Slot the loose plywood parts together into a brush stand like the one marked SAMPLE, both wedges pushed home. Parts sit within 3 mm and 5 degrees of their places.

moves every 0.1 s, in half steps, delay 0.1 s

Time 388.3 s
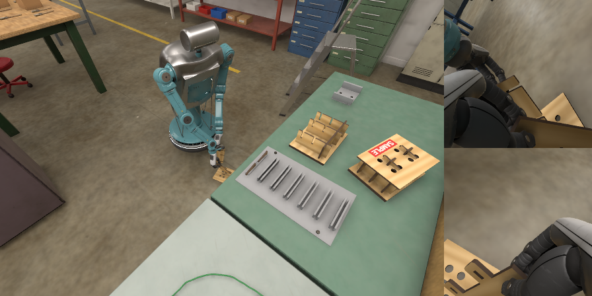C548 R492847520544587521459540418000t515539624i520554625m503555625e439737537 L491840556520598494528501596000t515462624i521446625m504448625e496742632

hold
hold
hold
hold
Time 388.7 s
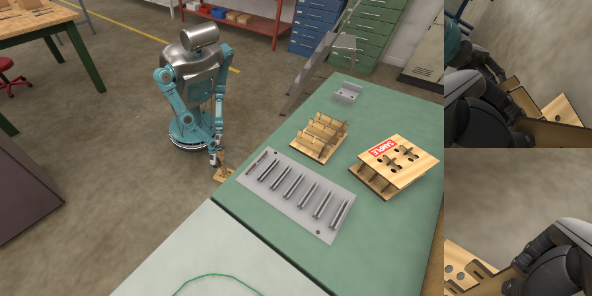C548 R492847520544588521459540418000t515539624i520554625m503555625e439737537 L491840556520598494528501596000t515462624i521446625m504448625e496742632

R500502500
hold
hold
R501502498
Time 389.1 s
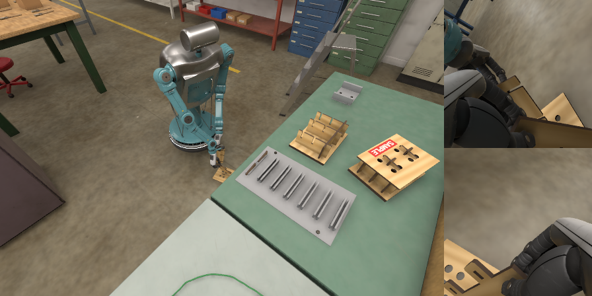C548 R492848520544588521459540418000t515539624i520554625m503555625e440737537 L491840556520598494528501596000t515462624i521446625m504448625e496742632

hold
R502502501
hold
R500502500
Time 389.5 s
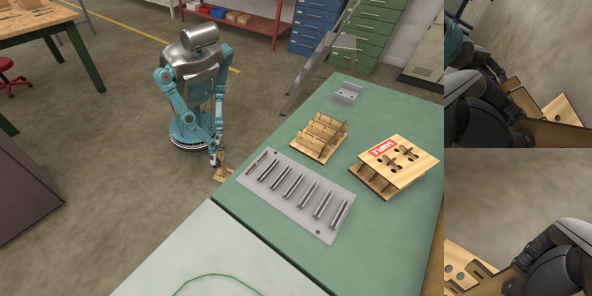C548 R492848520544587521459540418000t515539624i520554625m503555625e442737538 L491840556520598494528501596000t515462624i521446625m504448625e496742632

hold
hold
R500502500
hold
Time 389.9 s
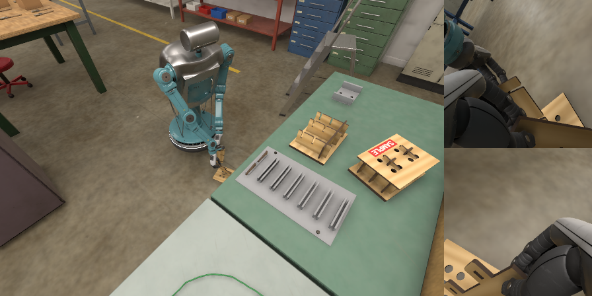C548 R492848520544587521459540418000t515539624i520554625m503555625e443736539 L491840556520598494528501596000t515462624i521446625m504448625e496742632

hold
R497502500
hold
Rt501521492m501494498
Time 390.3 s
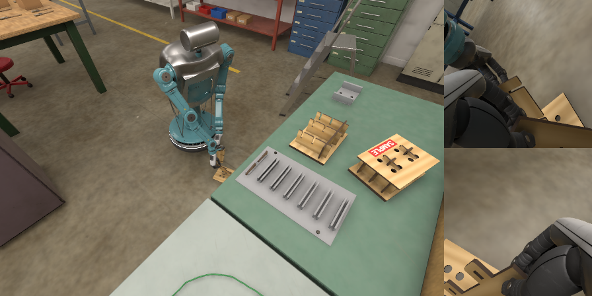C548 R491849519544588521459540418000t515539624i520554625m503555625e445735540 L491840556520598494528501596000t515462624i521446625m504448625e496742632

Re509496504
hold
hold
hold
